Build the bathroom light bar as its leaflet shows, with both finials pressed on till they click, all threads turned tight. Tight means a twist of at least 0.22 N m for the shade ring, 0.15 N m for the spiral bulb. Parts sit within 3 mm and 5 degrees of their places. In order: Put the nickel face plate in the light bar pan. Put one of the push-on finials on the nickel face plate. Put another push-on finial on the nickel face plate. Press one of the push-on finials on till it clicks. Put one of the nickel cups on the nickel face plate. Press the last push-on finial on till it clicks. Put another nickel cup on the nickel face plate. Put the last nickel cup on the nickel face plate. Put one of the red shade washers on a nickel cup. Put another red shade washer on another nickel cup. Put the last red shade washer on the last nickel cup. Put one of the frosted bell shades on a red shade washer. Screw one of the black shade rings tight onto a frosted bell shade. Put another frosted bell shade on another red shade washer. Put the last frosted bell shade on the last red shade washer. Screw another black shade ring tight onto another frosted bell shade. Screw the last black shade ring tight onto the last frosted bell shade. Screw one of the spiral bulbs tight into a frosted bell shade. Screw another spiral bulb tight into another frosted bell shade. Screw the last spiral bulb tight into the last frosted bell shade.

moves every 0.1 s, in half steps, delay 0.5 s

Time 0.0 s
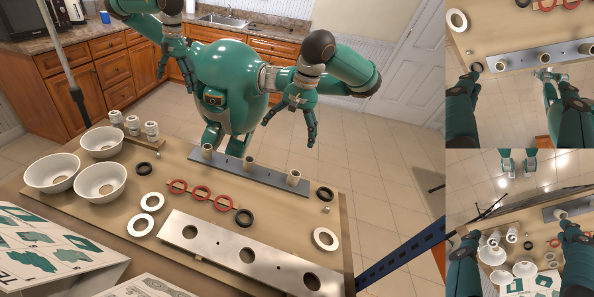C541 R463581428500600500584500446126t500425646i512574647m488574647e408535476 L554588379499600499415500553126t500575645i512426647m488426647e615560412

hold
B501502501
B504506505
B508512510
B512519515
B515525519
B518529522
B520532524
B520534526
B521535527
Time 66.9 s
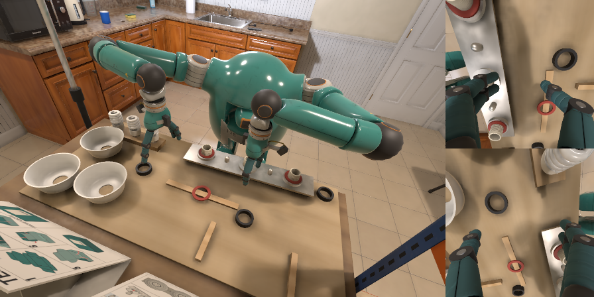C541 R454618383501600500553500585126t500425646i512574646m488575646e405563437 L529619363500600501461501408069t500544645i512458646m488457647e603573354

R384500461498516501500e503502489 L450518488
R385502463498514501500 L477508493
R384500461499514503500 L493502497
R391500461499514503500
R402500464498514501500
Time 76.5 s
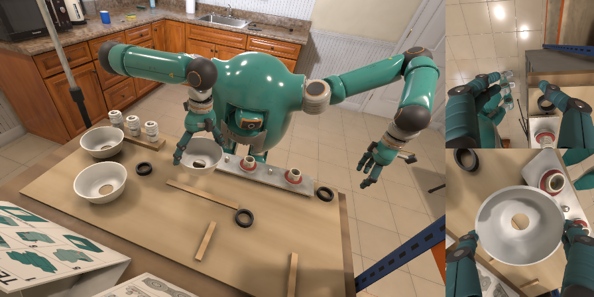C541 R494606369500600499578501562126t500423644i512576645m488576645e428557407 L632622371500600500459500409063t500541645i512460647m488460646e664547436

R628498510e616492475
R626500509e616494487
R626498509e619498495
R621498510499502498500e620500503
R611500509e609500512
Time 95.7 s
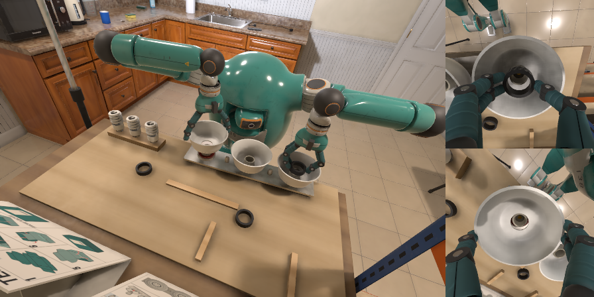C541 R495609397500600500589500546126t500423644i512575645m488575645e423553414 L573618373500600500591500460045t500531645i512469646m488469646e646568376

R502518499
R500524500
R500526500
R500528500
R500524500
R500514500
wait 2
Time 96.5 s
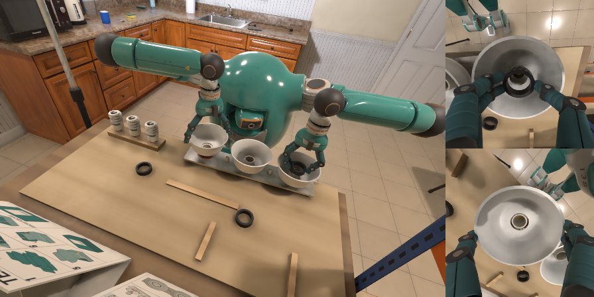C541 R496613397500600500589500546126t500423644i512575645m488575645e423555413 L573618373500600500591500460045t500531645i512469646m488469646e647568376

R500500500t500519506i500485505m500487504 L499510503
Rt500506503i500495502m500496502 L499520503
Rt500499500i500501500m500501500 L498522501
R500498500t500498499i500502500m500502500 L500520500
Rt500498499i500503500m500503500 L500518500
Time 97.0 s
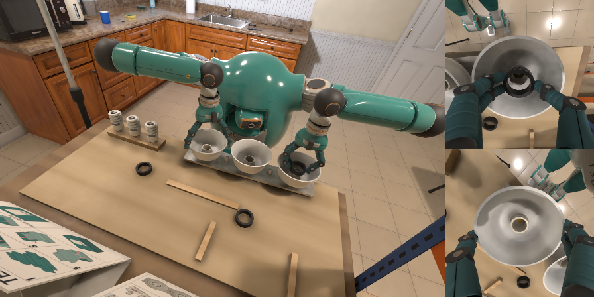C541 R496618397500600500589500546126t500423644i512575645m488575645e423557412 L573618373500600500591500460045t500531645i512469646m488469646e647568376

R500498500t500497498i500503499m500503499 L500516500
R500490500t500492495i500508495m500507495
R497480499t500495497i500506496 L500504500
R491472496500498500500i500504497m500504497
R479468492500494500500
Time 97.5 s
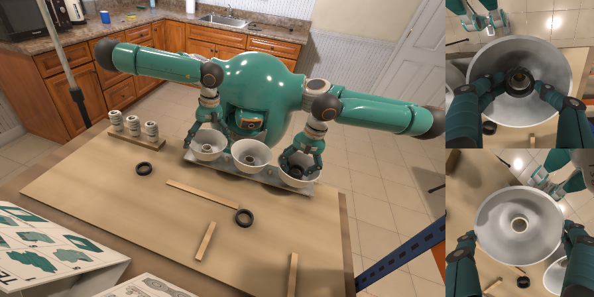C541 R496618397500600500589500546126t500420643i512577644m488577645e423557412 L573622373500600500591500460045t500531645i512469646m488469646e646569375

R461478487500492500500t500501500e476494534
R442488479500488500500e468502543
R434494477500486500500i500499500 L500504500499500498500
R430494475500486500500t500504503i500496503m500496503
R430496475498486501500t500511506i500489506m500488506
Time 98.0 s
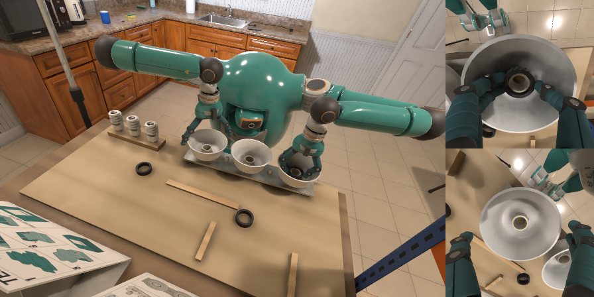C541 R495614396500600500588500547126t500414639i512584641m488584641e422556413 L573624373499600500591501460045t500532645i512469646m488470646e647570375

R430498475498484501500t500511506i500489506m500487506
R430498475500484500500t500510504i500488504m500488504
R430502475500486500500t500507501i500490502m500489501
R434514477500486500500t500505500i500487500m500488500e483508534
R440528479499486503500t500504500i500489500m500489500e484508531
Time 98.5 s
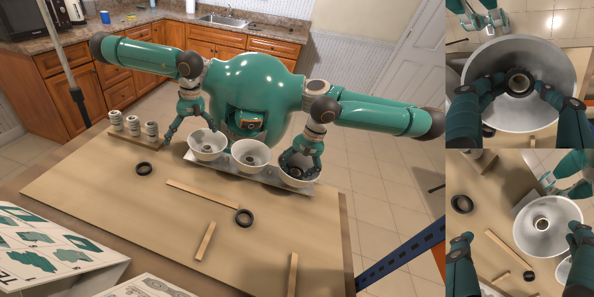C541 R480610391501600500583499556126t500416640i512583641m488584641e413557425 L573624373500600500591500460045t500532645i512469646m488470646e647570375

R445542480498488501500t500508500i500489500m500489500
R449552482500490500500t500509500i500489500m500488500
R452548483498492501500t500509499i500489500m500489500
R457546484498492501500t500508499i500489500m500488500
R464540487500492500500t500508500i500489500m500495500
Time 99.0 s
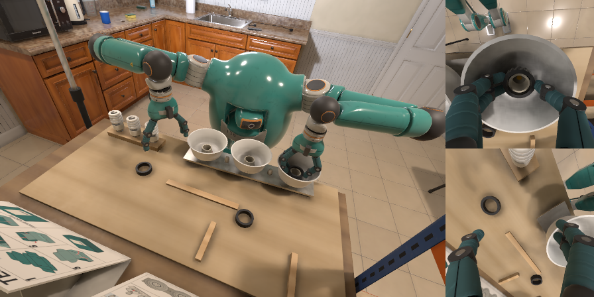C541 R461611385501600500574499567117t500431646i512565647m488564647e407561436 L573624373500600500591500460045t500532645i512469646m488470646e647570375

R469532488500494500500t500509500i500495500m500495500
R480522491498496501500t500510500i500495500m500496500
R487514494t500510500
R493508497500498500500t500499500
Rt500505500i500492499m500492499
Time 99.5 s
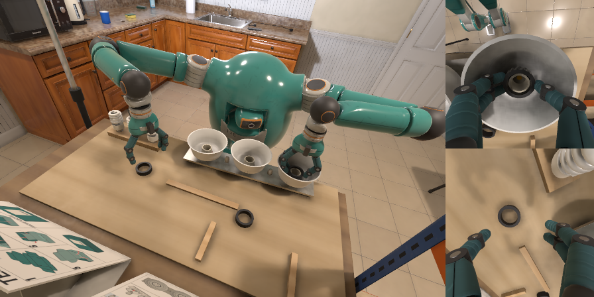C541 R447623381500600500567500574087t500443646i512548647m488547647e403565441 L573624373500600500591500460045t500532645i512469646m488470646e647570375

Ri500499500m500499500
Rt500507500i500496500m500495500
Rt500502500i500503500m500503500
Ri500503500
hold
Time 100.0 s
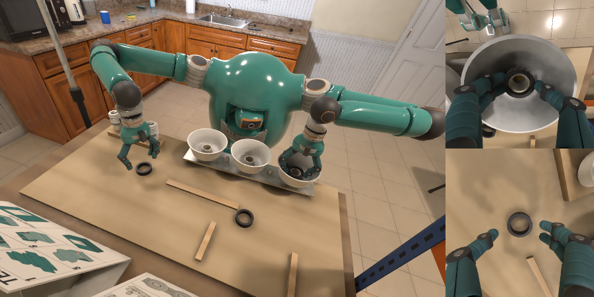C541 R441629379500600500564500577069t500455646i512540647m488541647e403567442 L573624373500600500591500460045t500532645i512469646m488470646e647570375

hold
L500500500500500500500
hold
hold
hold
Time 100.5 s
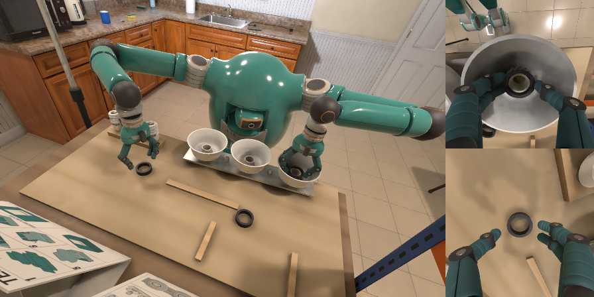C541 R441629379500600500564500577062t500459646i512538647m488538646e403567442 L573624373500600500591500460045t500532645i512469646m488470646e647570375

R501516497 L499502498499524498500
R502532496t500504500i500496500m500496500 L499504498499552498500t500481495i500514497m500513498
R502538496t500511500i500489500m500489500 L499504498500582500500t500483495i500513497m500511498
R501532497t500506499i500496500m500496500 L499504498502604499500t500484496i500512498m500510499
R500520500t500502500i500498500m500498500 L499504498502614499500t500485496i500511498
Rt500502500i500499500m500499500 L499504498502618499500e500508496
